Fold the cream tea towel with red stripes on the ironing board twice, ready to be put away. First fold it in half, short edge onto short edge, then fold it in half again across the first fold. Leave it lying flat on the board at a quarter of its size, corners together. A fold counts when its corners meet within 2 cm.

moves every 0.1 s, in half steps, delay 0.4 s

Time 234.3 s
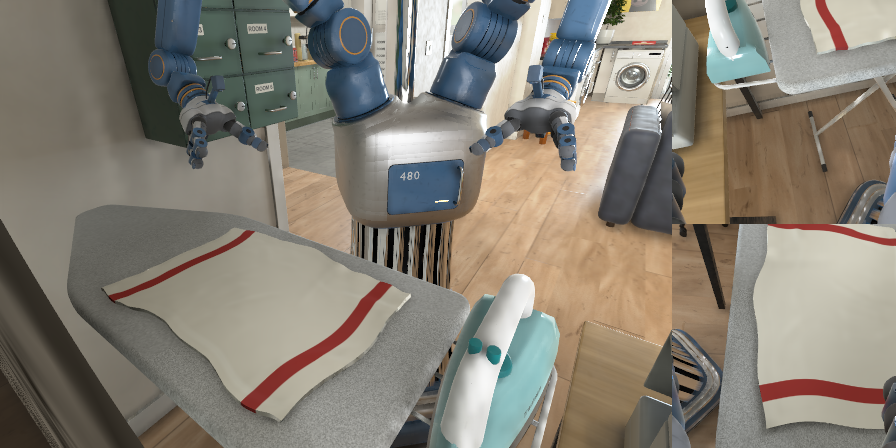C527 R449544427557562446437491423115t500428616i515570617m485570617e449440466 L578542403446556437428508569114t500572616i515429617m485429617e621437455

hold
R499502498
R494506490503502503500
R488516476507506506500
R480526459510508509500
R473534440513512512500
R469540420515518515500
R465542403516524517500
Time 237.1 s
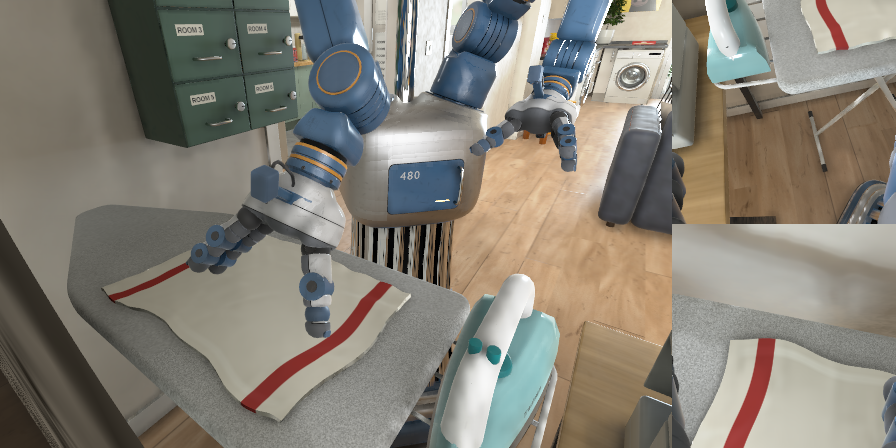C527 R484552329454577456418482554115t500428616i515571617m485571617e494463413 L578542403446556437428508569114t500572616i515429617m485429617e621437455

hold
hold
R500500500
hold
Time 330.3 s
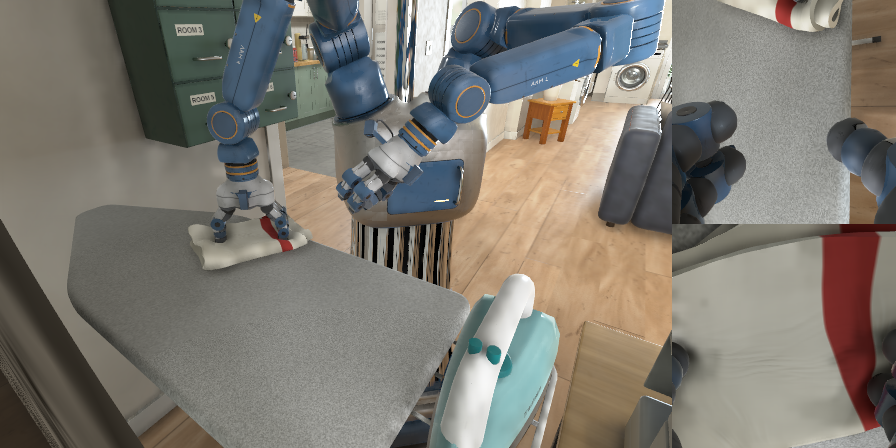C527 R457583415500600500600500506101t500437616i516561617m486560618e495460415 L511559398433574498547544577045t500535616i515466617m485467618e618499422

R524508505499540502500i499504499m495502499e518504497
R524508505500540500500e516504496
R524508505500540500500m496503499e513502498
R526506505502540501500i500505500e513500498
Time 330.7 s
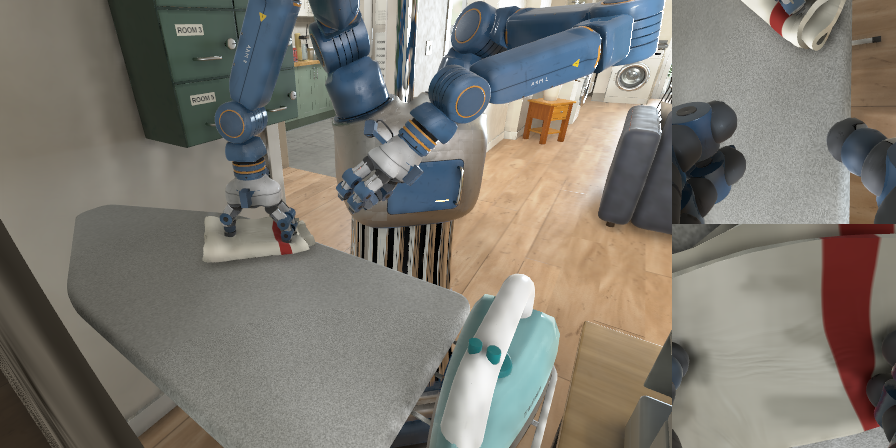C527 R461583417500600500598500479101t500437616i515561617m485560618e496459415 L511559398433574498547544577045t500535616i515466617m485467618e618499422

R526506505502540501500e513500498
R526508505500540500500i501504500m497503500e511502499
R524508503500540500500t500501501
R522506502502540501500i502504499m498503500
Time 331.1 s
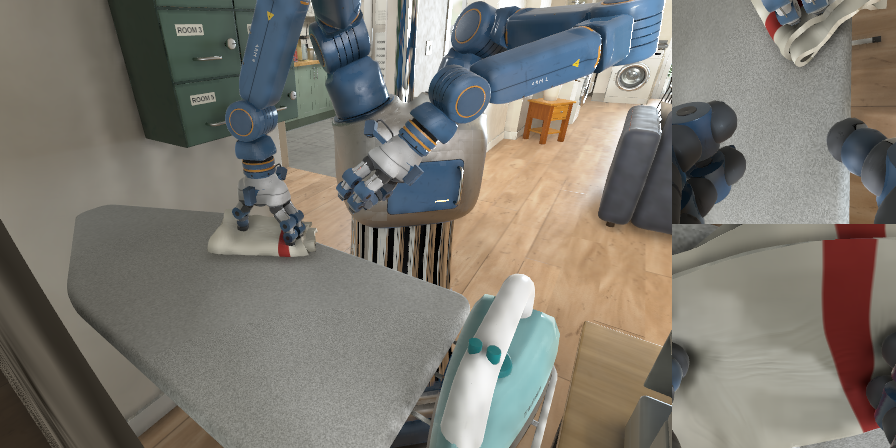C527 R465583418500600499588499453101t500437616i514561617m484561617e498458416 L511559398433574498547544577045t500535616i515466617m485467618e618499422

R520508502502538501500
R518508503500536500500
R512508501500524500500m498502500
R506508500i502503499
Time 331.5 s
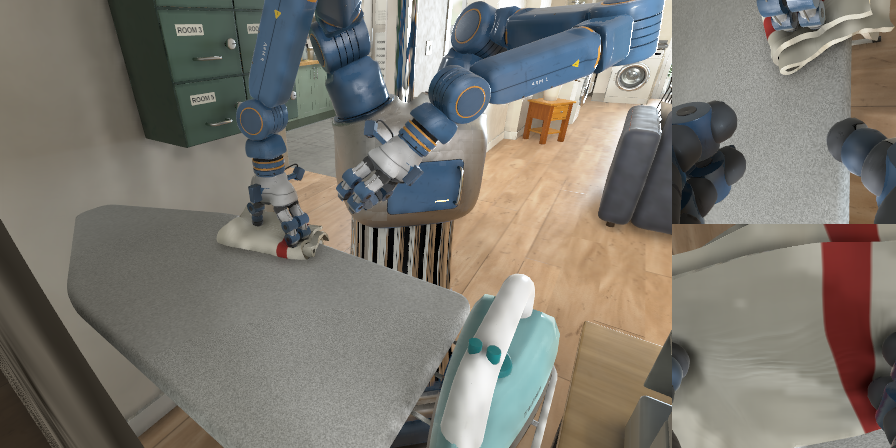C527 R469583420500600499571499430102t500437616i514562618m483562617e499457416 L511559398433574498547544577045t500535616i515466617m485467618e618499422

R502506499502504501500
R502508499t500501500m498501499
Ri501503499
Rm498500500
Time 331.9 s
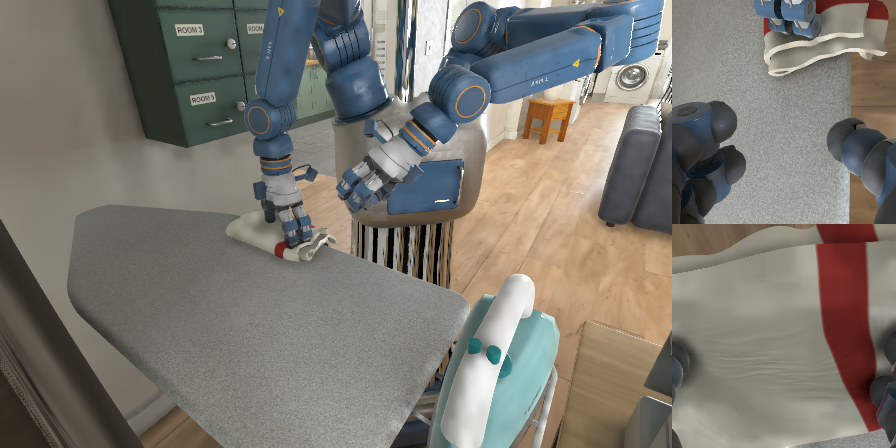C527 R471583420500600499556499417103t500437616i515562618m484563617e499456417 L511559398433574498547544577045t500535616i515466617m485467618e618499422

hold
Ri501502499
Rm497499500
R504504499t500503500i500498499m499497500 Lt500503500i500497500m500497500
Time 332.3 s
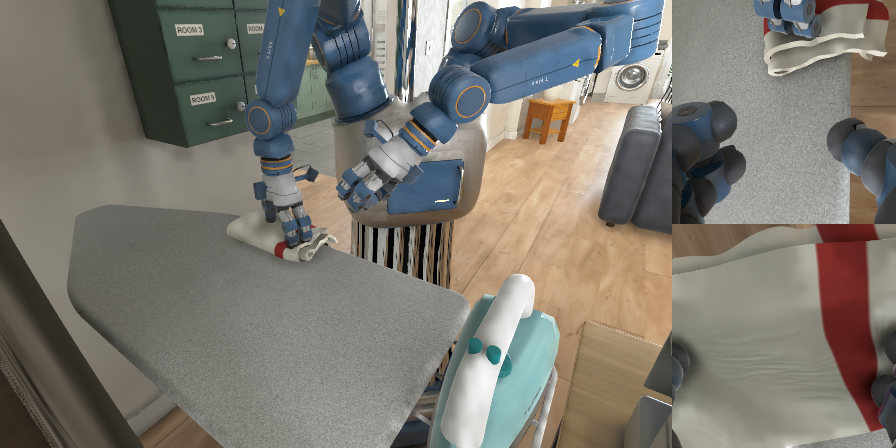C527 R471583420500600499556500417103t500437616i515562617m485563617e499456417 L511559398433574498547544577045t500535616i515466617m485467618e618499422

R502494499t500505500i500494500m499491500 Lt500509500i500492500m500492500
R499480502501502498500i500493500m500494500 Lt500514500i500487500m500486500
R484468512492508491500t500506500i500493501m500494500e471472523 L496496505495502503500t500516500i500485500m500484500
R466462524484514483500t500506501i500493501m500494501 L494492515493504504500i500488500
R464456531481516480500t500505500 L492494521493504504500
R472452532481516480500t500508501i500493501m500493501 L490498520490504506500
R481458532481516480500t500501500i500498500m500498500 L490502522490504506500t500501500
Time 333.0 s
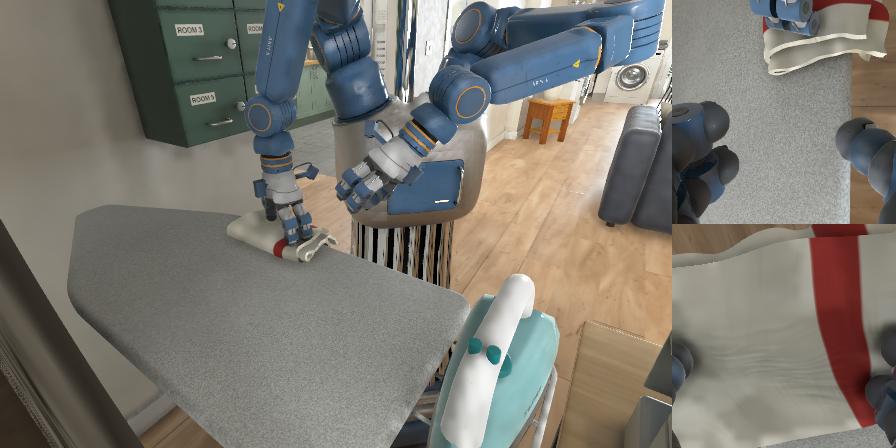C527 R471580420501600499555498417094t500441616i515557617m485557617e496452420 L511559397433574498547544577063t500544616i515458617m485458618e618499422

R482466532481516480500t500504500i500496500m500496500 L490504522492504506500
R482478532481514480500t500499500i500501500m500500499 L489506524492504506500
R482488532481514478500m500501500 L487510525492504506500
R487496532479516478500 L487514525492504506500
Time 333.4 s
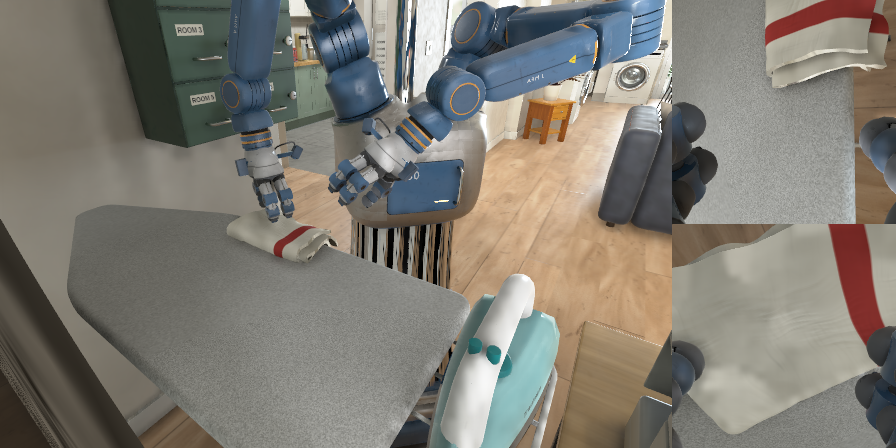C527 R464570427515598484543479412081t500448616i515551618m485552618e481444430 L509558401430571495547551572081t500553616i515449617m485449618e619497422

R489502530479516479500m500501500 L488520526492504506500
R493510531481516480500 L488524526493504504500
R495514532481516480500 L488526528491504504500
R498520530481514480500 L488528528490502506500
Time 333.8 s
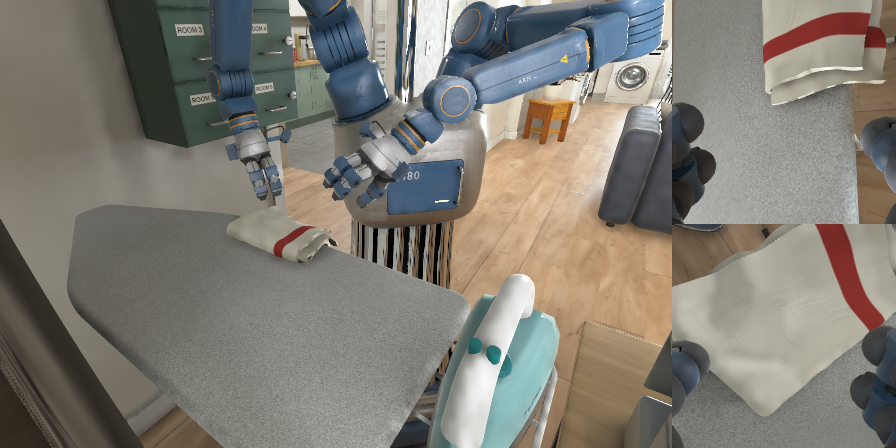C527 R461566434527591468528460413081t500448616i515551618m485551617e467446436 L506560406427568493547558567081t500553616i515449617m485449618e618499422

R500526529481514480500 L486532527492502506500
R502528530481516480500 L486536527492504506500
R504530528479516479500 L486538527492504506500
R507534527479516479500 L487542530492504506500
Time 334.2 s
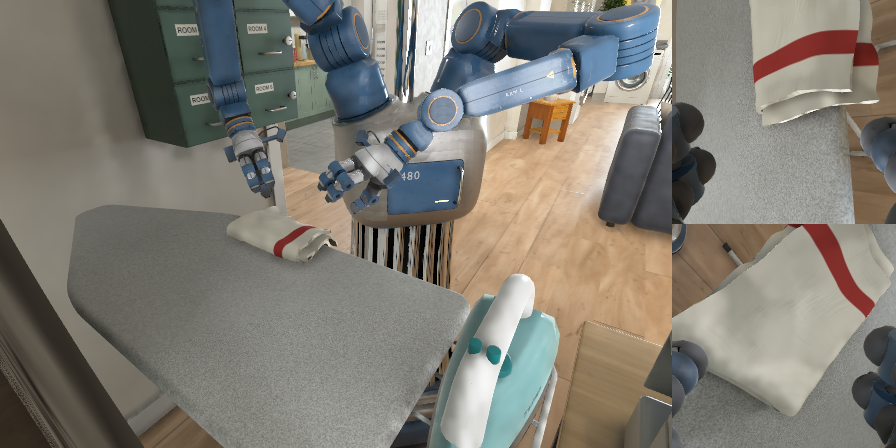C527 R459568440535580451510445417081t500447616i515551618m485551617e453457437 L503565412424565491547563562081t500553616i515449617m485449618e619510423

R509536526481516480500e445596532 L487544530490504506500
R510536524481516480500e453594532 L485544529490504506500
R512532518480514482500e464586533 L486542527493504504500
R507520510489508488500 L493528519495502503500
